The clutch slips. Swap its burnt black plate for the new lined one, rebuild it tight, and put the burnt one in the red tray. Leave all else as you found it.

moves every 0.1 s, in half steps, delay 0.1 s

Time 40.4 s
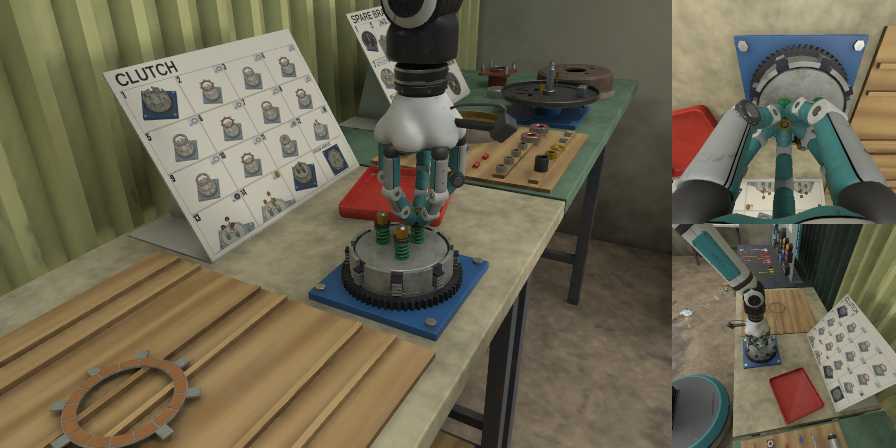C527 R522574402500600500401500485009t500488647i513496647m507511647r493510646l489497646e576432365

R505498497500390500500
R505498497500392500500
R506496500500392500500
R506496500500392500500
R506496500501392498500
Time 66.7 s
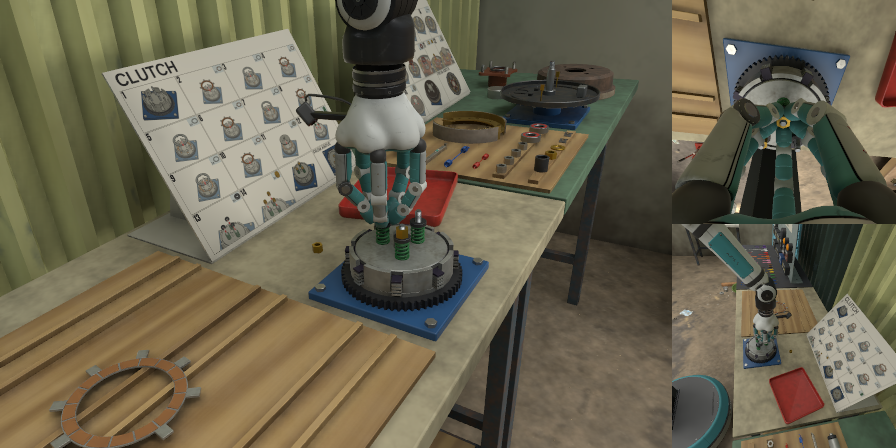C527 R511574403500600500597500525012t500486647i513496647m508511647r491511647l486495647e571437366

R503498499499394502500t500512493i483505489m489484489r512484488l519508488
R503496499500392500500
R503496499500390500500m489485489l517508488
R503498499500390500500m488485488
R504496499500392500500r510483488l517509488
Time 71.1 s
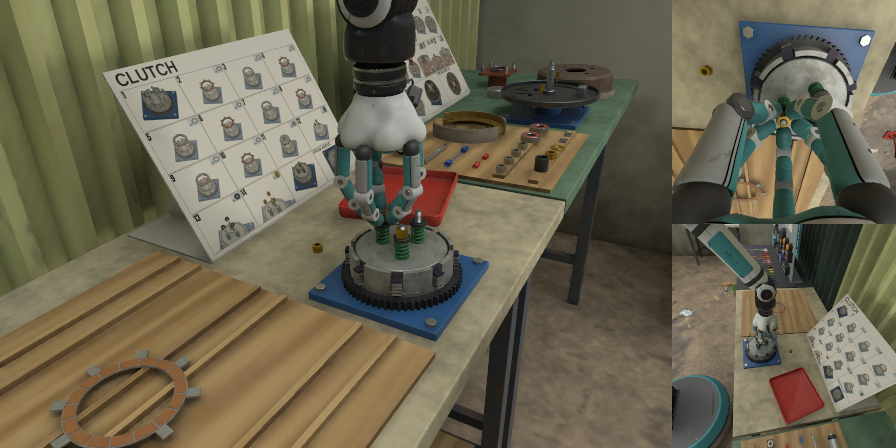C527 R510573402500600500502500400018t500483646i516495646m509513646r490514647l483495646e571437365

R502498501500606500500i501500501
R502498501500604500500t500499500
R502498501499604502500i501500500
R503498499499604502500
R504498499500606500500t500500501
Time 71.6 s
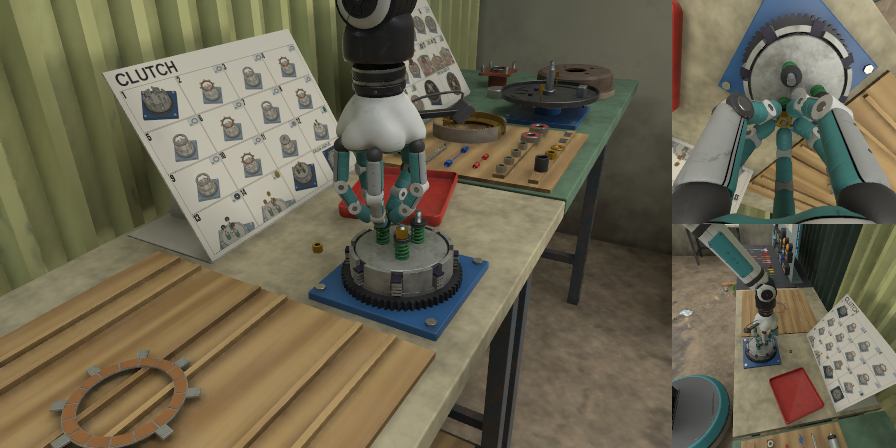C527 R510573402500600500419500441021t500482646i517494647m511515646r489515647l483495646e571437366

R504498501500606500500
R502498501500604500500
R502498501500604500500
R502498501500604500500
R502498501499606502500
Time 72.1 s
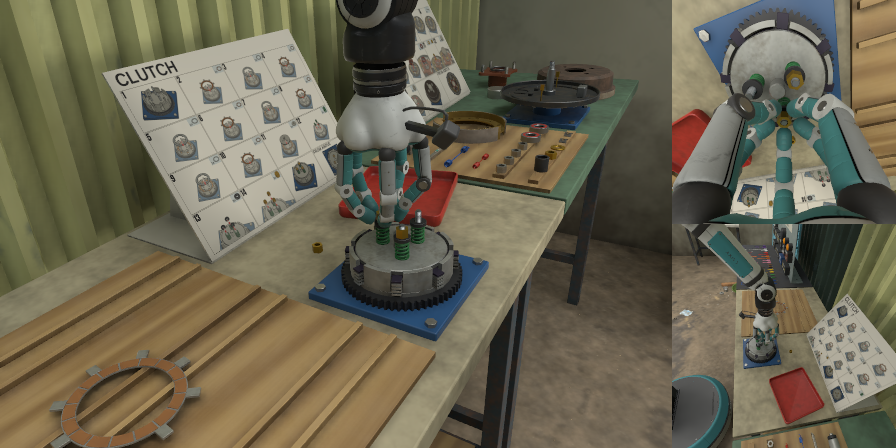C527 R510573402500600500406500534021t500482647i518494646m511515646r489515647l483495646e571437365

R502498501499606502500
R504498501500604500500
R502498501500604500500
R503498499500604500500
R503498499500606500500
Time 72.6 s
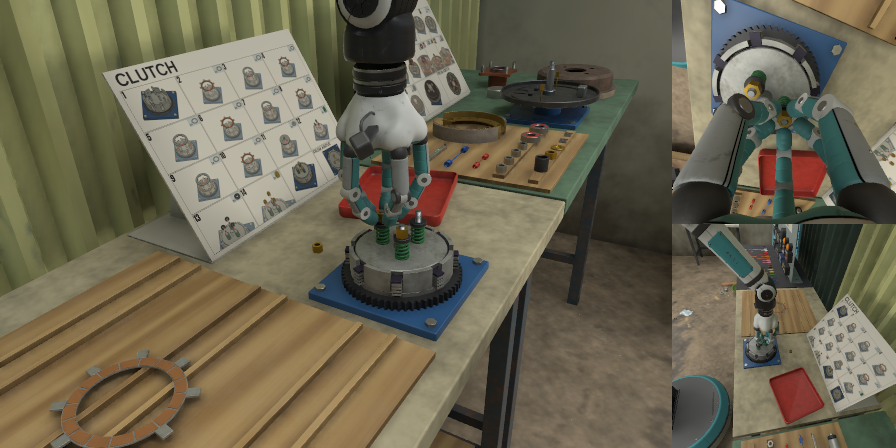C527 R510573403500600500474500597021t500482647i518494646m511515646r489515647l483495646e571437366

R502498501499606502500
R502498501499604502500
R504498501500604500500
R502498501500604500500
R502498501500606500500
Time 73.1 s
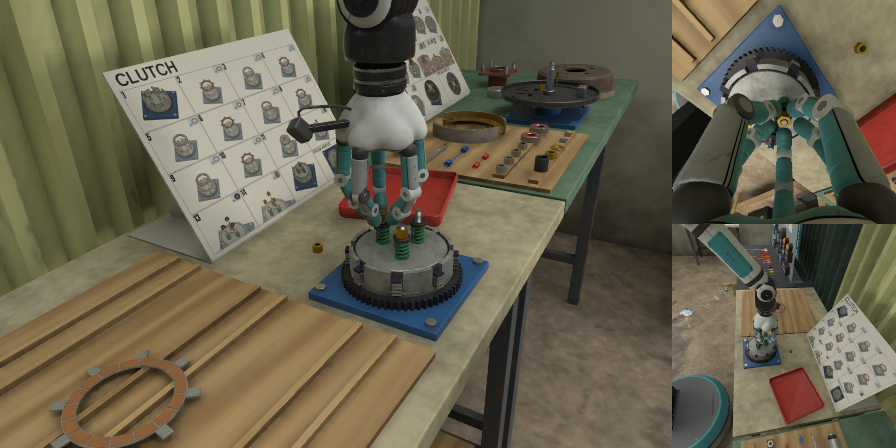C527 R511573402500600500565500576021t500482647i518494646m511515646r489515647l483495646e571437366

R502498501500606500500
R502498501500604500500
R503498499500584500500
R503498499500546500500
hold
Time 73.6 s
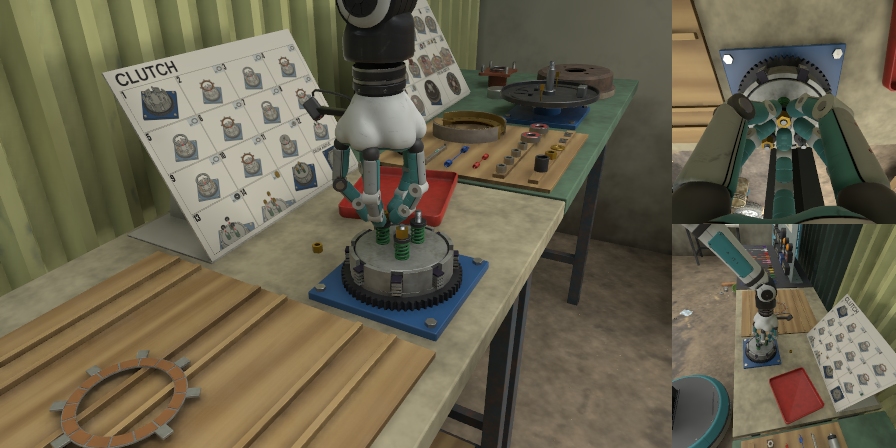C527 R510573402500600500600500495021t500482647i518494646m511515646r489515647l483495646e571437366

hold
hold
hold
R504500501
hold
hold
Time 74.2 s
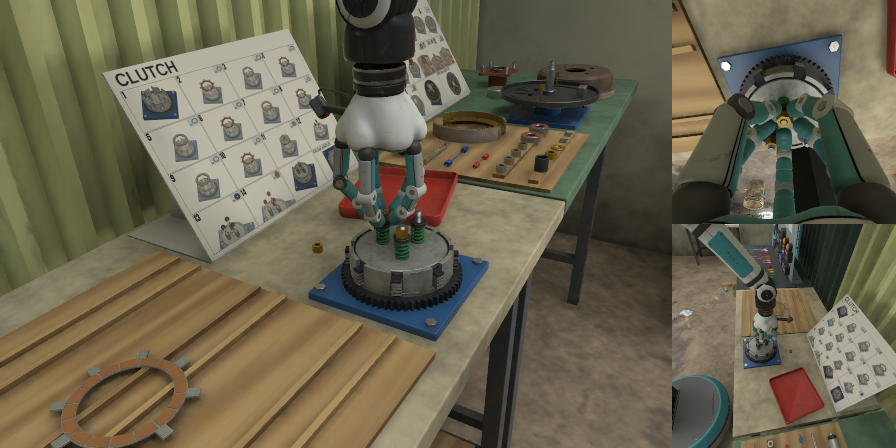C527 R511573402500600500599500489021t500482647i518494646m511515646r489515647l483495646e571437366

R502500501
hold
R502498501
Rt500504500i497501500m498498500r502497500l503501500
R502498501500498500500t500506500i496501500m497497500r503496500l505501500
R502498501500492500500t500506500i496501500m497497500r503496500
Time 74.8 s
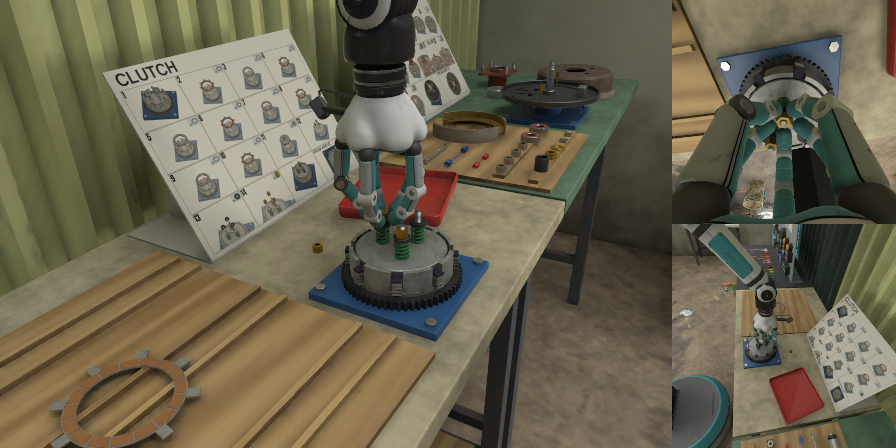C527 R511573402500600500599500489018t500484647i517495647m510514646r490514647l484495647e571437366

R502498501500486500500t500501499i495501500m497496500r503496500l505501500
R502498501500474500500t500500499i495502500m497496500r503495500l505502500
R502498501499454502500t500504498i498501498m499498498r502497498l503501498
R502500501499432502500t500509496i492503494m495493494r506492494l509504494
R502500501500410500500t500513494i485504490m491487490r510487489l515506489
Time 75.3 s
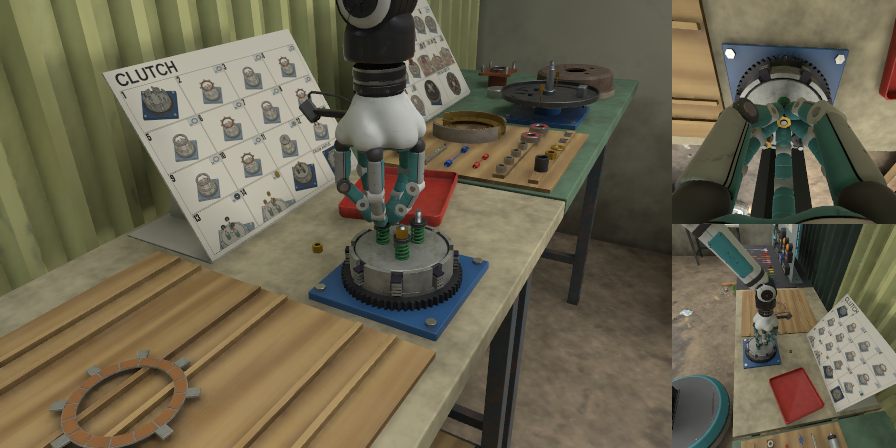C527 R510573402500600500599500516012t500486647i514496647m508512647r491511648l487495647e571437366

R502498501500398500500t500514493i482505489m489484489r512485488l518507488
R504498501500392500500l517506489
R504496501500392500500i484505490m490484489r512486488l516506489
R502496501500392500500t500513492l516507489
R502498501499392502500
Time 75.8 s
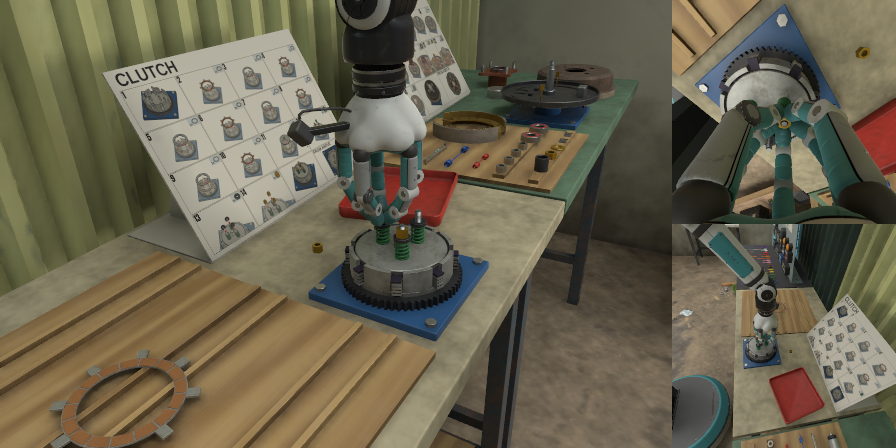C527 R510574402500600500544500590010t500488647i512496646m508511646r492510646l489496646e571437366

R502496501499390502500
R502496501500390500500
R502498501500392500500
R502496501500392500500
R502496501500392500500r513487489
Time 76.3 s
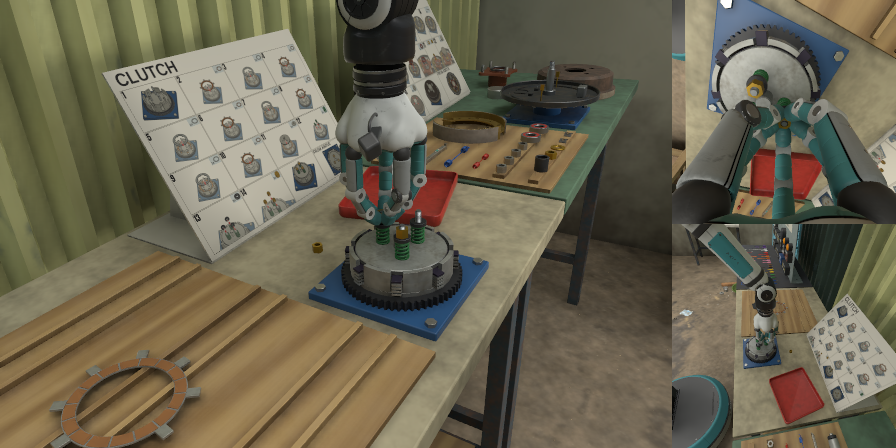C527 R511573402500600500448500586010t500488646i512496646m508511646r492510646l489496646e571437366

R502496501500390500500
R502496501500390500500
R502496501500392500500
R502496501500392500500
R502496501500392500500
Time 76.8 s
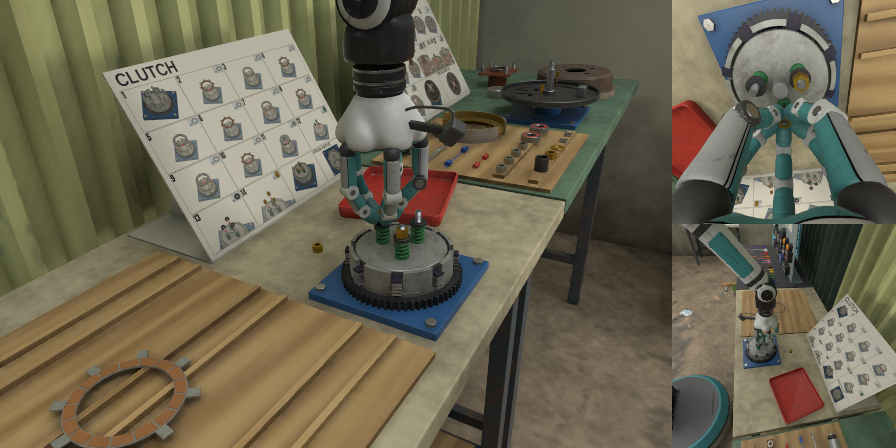C527 R511573402500600500400500502010t500488646i512496646m508511646r492510646l489496646e571437366

R502496501500392500500
R502496501499390502500
R503496499499390502500
R503496499500392500500
R503496499500392500500t500512493m490484488r514487488l515508490
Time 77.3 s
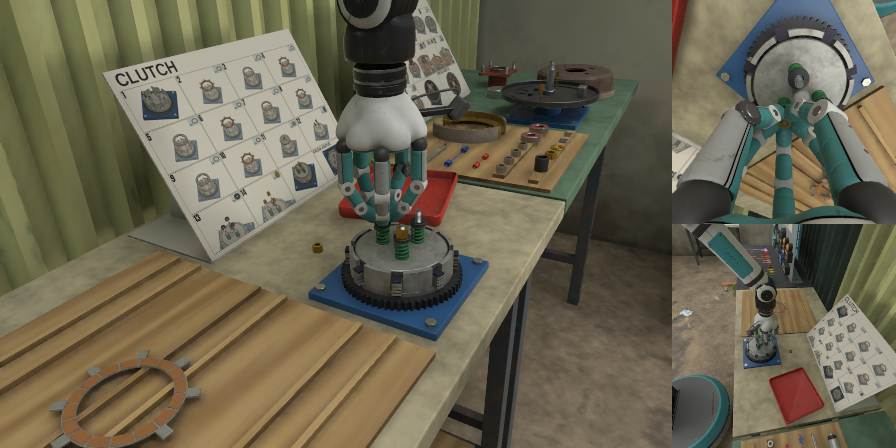C527 R510573403500600500444500417010t500488646i512496646m508511646r492510646l489496646e571437366

R503496499500392500500
R503496499500392500500
R504496499500390500500
R504496499499390502500
R504496499499398502500
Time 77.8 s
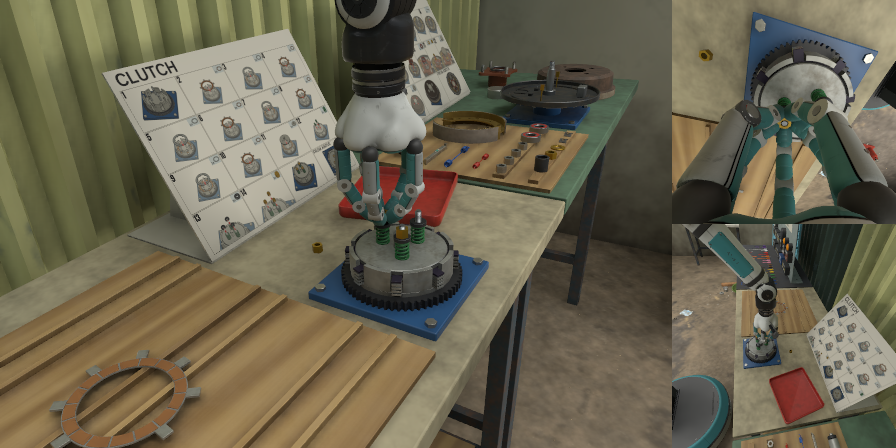C527 R510573402500600500540500408010t500488647i512496646m508511646r493511646l488497646e571437366

R504496501500436500500
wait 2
R504498499500500500500
Rt500509495i488504492m491488491r510490491l512505492
R504496501500502500500t500503499i496502498m497496498r504496498l504502498
R504496501500506500500t500499500i501500500m501500500r500501500l499500500
